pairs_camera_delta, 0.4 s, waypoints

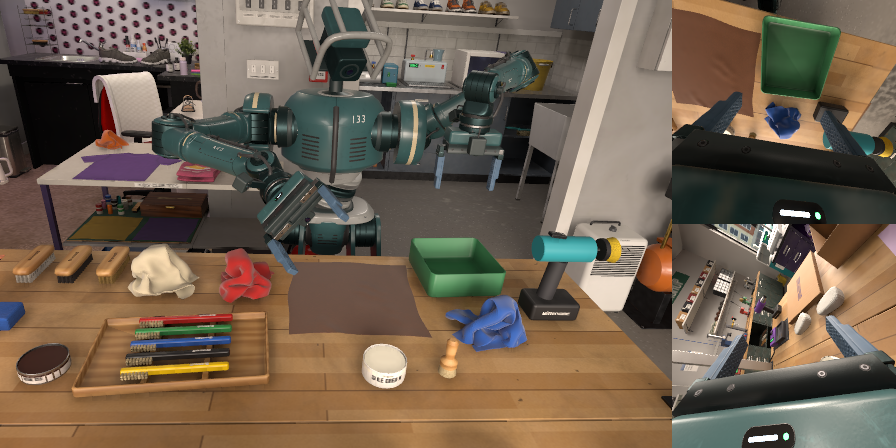R -33 27 734, 48 61 -63, -68 71 17, 110. L 286 -91 1028, -6 90 43, 100 4 5, 110. Base. Camera 604, 6 -90 -43

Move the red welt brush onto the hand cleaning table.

R: position x=-131 y=+84 z=+34 rotation rx=+27.9 ry=+28.4 rz=+11.0 | L: position x=+0 y=+0 z=+0
